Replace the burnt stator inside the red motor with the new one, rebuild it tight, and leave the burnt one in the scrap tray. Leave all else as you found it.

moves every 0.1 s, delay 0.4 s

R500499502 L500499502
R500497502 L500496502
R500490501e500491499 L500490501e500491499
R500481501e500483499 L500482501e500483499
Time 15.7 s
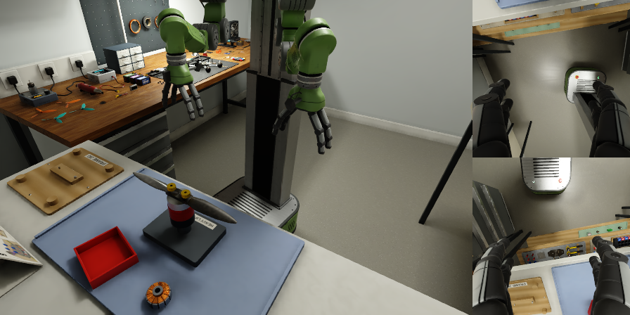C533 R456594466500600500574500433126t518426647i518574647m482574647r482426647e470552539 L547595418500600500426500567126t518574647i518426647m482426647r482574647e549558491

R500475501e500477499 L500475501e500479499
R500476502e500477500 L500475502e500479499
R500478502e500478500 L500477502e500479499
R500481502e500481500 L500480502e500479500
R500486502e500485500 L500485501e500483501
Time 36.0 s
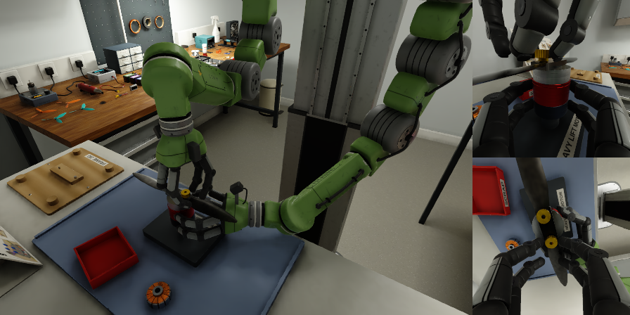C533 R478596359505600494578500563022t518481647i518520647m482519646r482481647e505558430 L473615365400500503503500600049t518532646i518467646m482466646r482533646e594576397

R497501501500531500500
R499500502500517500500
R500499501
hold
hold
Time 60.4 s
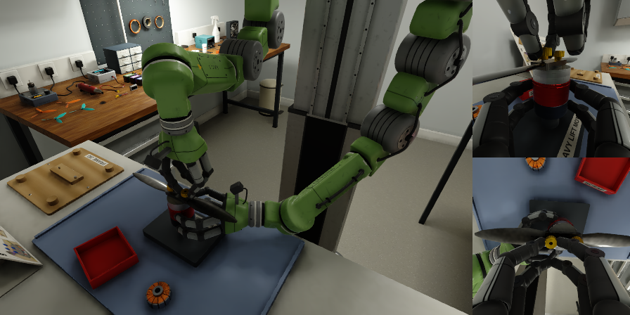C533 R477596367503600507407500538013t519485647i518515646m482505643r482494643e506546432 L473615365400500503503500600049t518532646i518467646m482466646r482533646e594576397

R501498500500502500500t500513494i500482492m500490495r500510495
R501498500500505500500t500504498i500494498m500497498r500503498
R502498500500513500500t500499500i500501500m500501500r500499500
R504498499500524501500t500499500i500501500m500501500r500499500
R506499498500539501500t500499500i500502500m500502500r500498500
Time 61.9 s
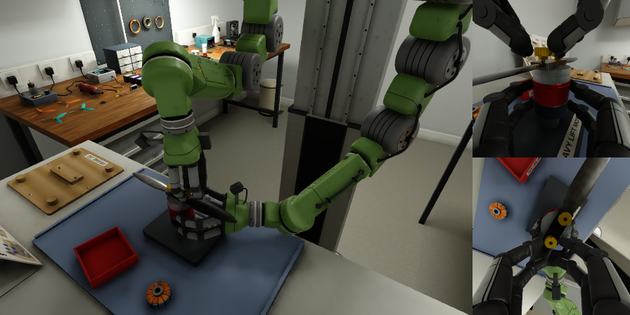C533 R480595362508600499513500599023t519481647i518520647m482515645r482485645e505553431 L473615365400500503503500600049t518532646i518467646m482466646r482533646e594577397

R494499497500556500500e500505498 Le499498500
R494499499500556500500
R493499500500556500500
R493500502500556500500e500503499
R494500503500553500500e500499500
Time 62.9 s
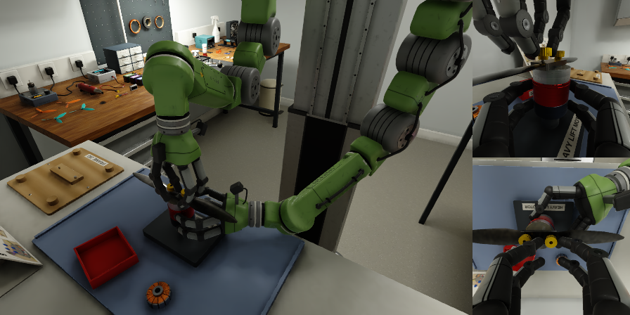C533 R473596359496600493582500443023t519481647i518520647m482519646r482481646e505561429 L473615365400500503503500600049t518532646i518467646m482466646r482533646e593576397

hold
R501499501500498501500t500506500i500494500m500495500r500505500
R501499500500497501500
R501499500500497500500t500506500
R501499500500497500500t500504498i500495498m500497499r500503499
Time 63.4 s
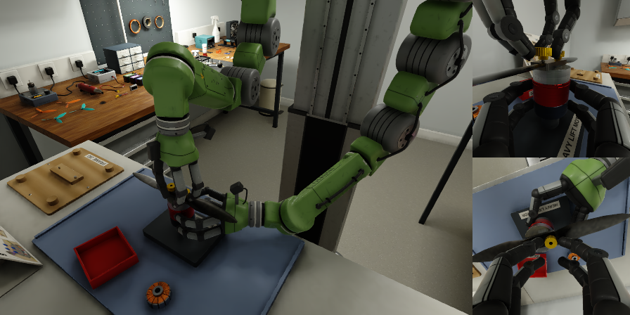C533 R472596360495600494567499426023t519481647i518520647m482519646r482481646e505562429 L473615365400500503503500600049t518532646i518467646m482466646r482533646e593576397

R502499500500495500500t500510495i500487494m500490495r500510495
R503500500500491500500t500515493i500478490m500482492r500518492
R504499499500480500500t500517492i500476489m500481491r500519491
R505499498500467500500t500517492m500487494r500513494
R507499498500454500500
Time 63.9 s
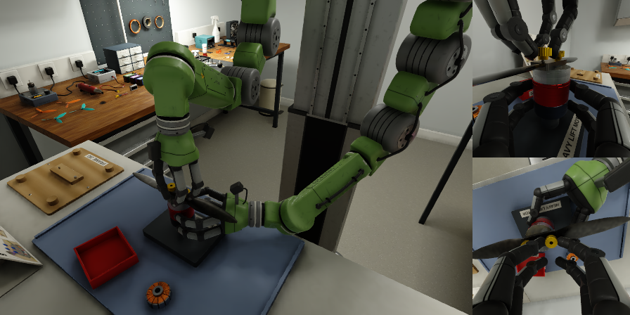C533 R473596360494600494571500430016t519485647i518516647m482513646r482486646e505562429 L473615365400500503503500600049t518532646i518467646m482466646r482533646e593576397

R508498499500446500500
R509499501500443500500
R509499502500443500500
R508498504500443500500
R507498505500443500500
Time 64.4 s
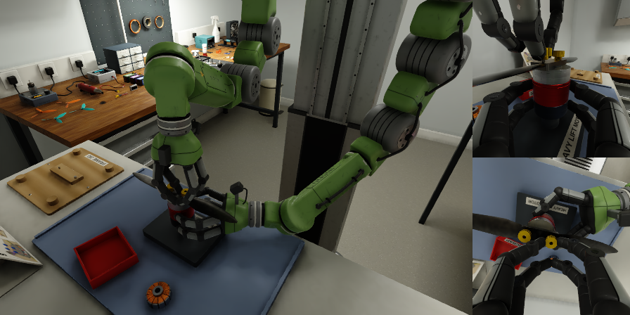C533 R474596359498600492596500470013t519486646i518515646m482505642r482494642e505560430 L473615365400500503503500600049t518532646i518467646m482466646r482533646e593576397

R506499507500443500500
R505499508500443500500
R504499508500442500500
R502499509500442500500
R500498509500443500500
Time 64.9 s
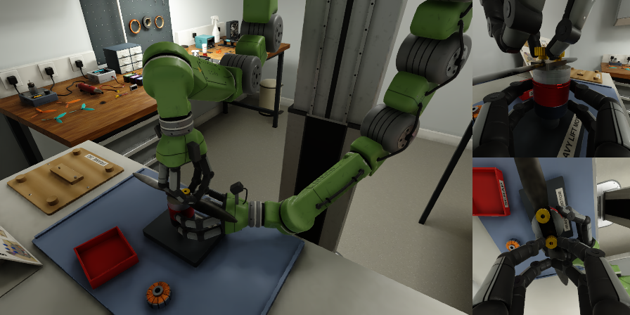C533 R479596360506600495565500576013t519486646i518515646m482505643r482494642e505554431 L473615365400500503503500600049t518532646i518467646m482466646r482533646e593576397

R498499509500443500500e500492500
R497499508499442500500e500498500
R495499507499443500500e500498500
R494499505500446500500e500498499 Le500502501
R495499504500452501500e500496499
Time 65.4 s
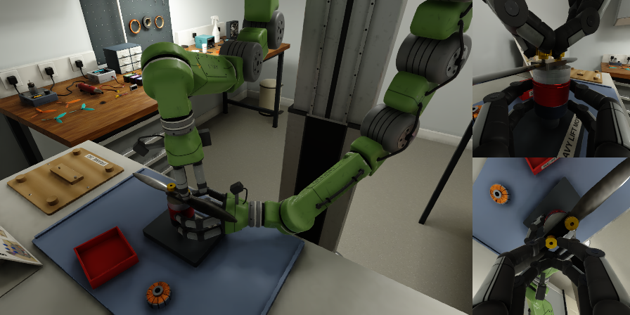C533 R480596364508600503464500593013t519486646i518515646m482506643r482494642e506547432 L473615365400500503503500600049t518532646i518467646m482466646r482533646e593576397

R497498502500471501500e500497500
R499499501500490500500
hold
R501499500500500500500
hold
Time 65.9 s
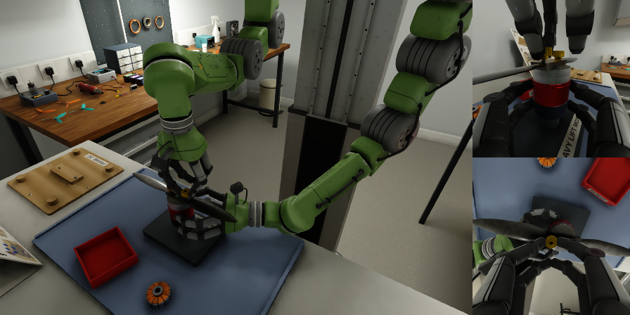C533 R477596367502600508403500525013t519486646i518515646m482505643r482494642e506545432 L473615365400500503503500600049t518532646i518467646m482466646r482533646e594576397

Rt500513495i500482493m500491496r500509496
R501498501500501500500t500504499i500494498m500497499r500503499
R501497501500504500500t500499500i500501500m500501500r500499500
R502498500500513500500t500499500m500501500r500499500
R504498499499524501500t500499500i500502500m500502500r500498500
R506499498500539501500t500498500i500502500m500502500r500498500
R507500497500550500500t500498499i500503500m500502500r500498500
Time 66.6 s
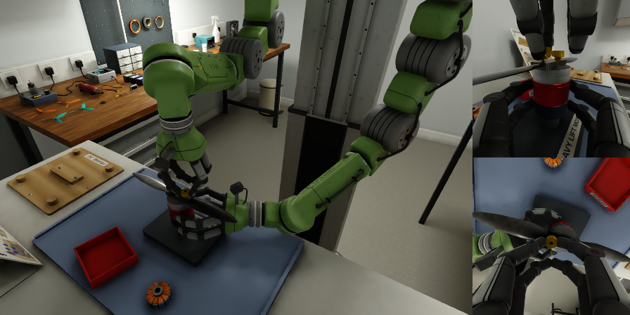C533 R477596367502600508402500521014t519485647i518516647m482506643r482494643e506545432 L473615365400500503503500600049t518532646i518467646m482466646r482533646e593576397

R506500495500554500500i500502500r500498500
R504499494500555500500i500501500m500506502r500494502e499509498
R503499493500556500500m500507502r500493502e499507499 Le500500500
R502499493500556500500m500508503r500493503e499509499 Le500499500
R501500493500556500500r500495502e499513498 Le499498500
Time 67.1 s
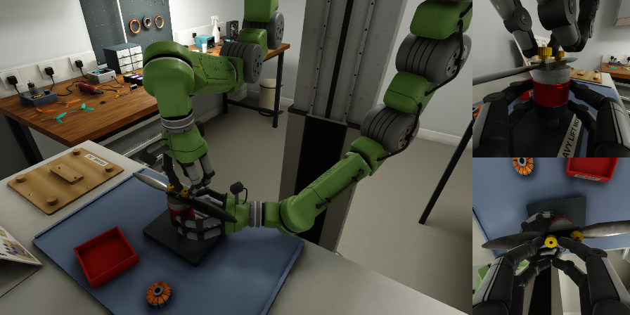C533 R479595366505600506428500570021t519482647i518519647m482509643r482491643e506548432 L473615365400500503503500600049t518532646i518467646m482466646r482533646e593576397

R499500493500556500500m500504501r500496501
R497499494500555500500e499510498
R496499495500555500500
R495500496500556500500
R494499497500556500500
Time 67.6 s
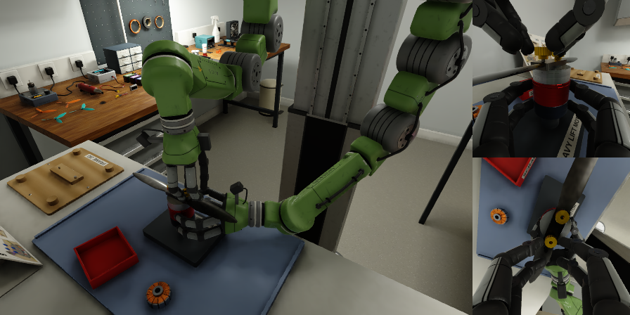C533 R480595362508600499524500597022t519481646i518520647m482517646r482483646e505554431 L473615365400500503503500600049t518532646i518467646m482466646r482533646e593576397

R493499499500556500500e500505500
R493500501500556501500
R493500502500556501500
R494499503500554500500e500502498
R496500503500544500500e500498500
